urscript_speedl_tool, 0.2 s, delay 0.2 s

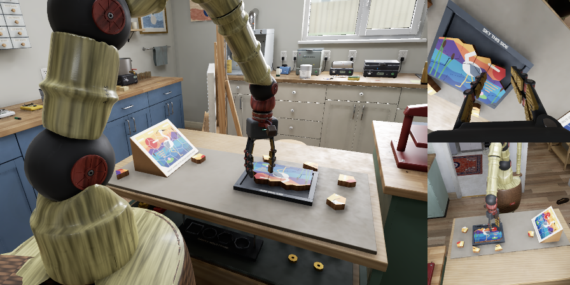R 144 437 821, 0 100 0, -98 0 -22, 63. Base. Camera 1359, -1 38 93, 100 3 0

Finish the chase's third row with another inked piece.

speedl(in_tool([-0.058, 0.234, -0.004, 0.00, 0.00, -0.10]), a=5)
rq_move(148)
set_base([0.000, 0.000, 0.00])
